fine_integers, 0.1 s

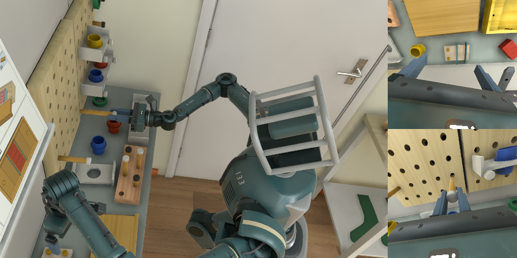R 613 -154 193, 96 27 -4, 27 -96 0, 22. L 511 328 243, 0 0 -100, 0 100 0, 110. Base. Camera 228 693 1133, 6 -69 -72, -94 -28 18
61317,-15366,19292,-21239,-2858,-20317,2238,51088,32829,24308,1,-31416,12,11000,0,0,0

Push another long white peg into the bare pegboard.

61503,-15417,19501,-20768,-2790,-20750,153,51080,32832,24302,0,-31415,8,11000,21,4,0
